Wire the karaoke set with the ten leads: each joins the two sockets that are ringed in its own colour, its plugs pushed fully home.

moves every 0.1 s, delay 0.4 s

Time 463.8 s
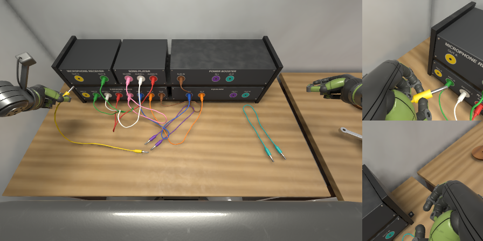C559 R608594344448565555581517556014t517526606i517567608m506543574r490540566l478539559e635547231 L396612342535583544589486456000t518463605i519443607m506455562r490457556l478458550e367550244 E500558

L491537516498487499500
L495520515499493500500e512514523
L498509511500497500500e507512511
L499502505t505473479i507528477
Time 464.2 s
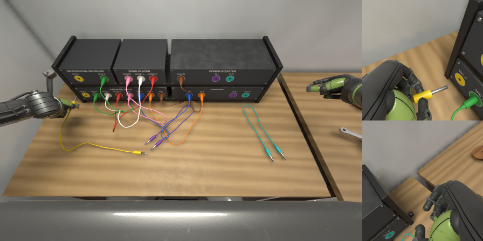C559 R608594344448566555581517556014t517526606i517567608m506543574r490540566l478539559e635547231 L387633348523584549597484483000t518463605i519443607m506455562r490457556l478458550e372553263 E500558

Lt504476483i506525481m500500499r499500499l500499499
Lt503480487i505522485m500499498r499499498
Lt502484490i504519488
Lt502486493i503516491m500500499
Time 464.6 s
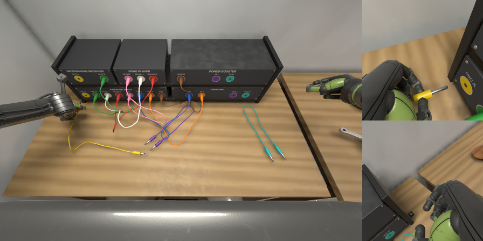C559 R608594344448566555581517556014t517526606i517567608m506543574r490540566l478539559e635547230 L384647355516585550598482500000t518463605i519443607m507455562r490457556l478458550e376560273 E500558

Lt502486492m500501501r500500501
L501499502498500500500
L502499505495499500500i503515490l500501501
L503498509493499501500
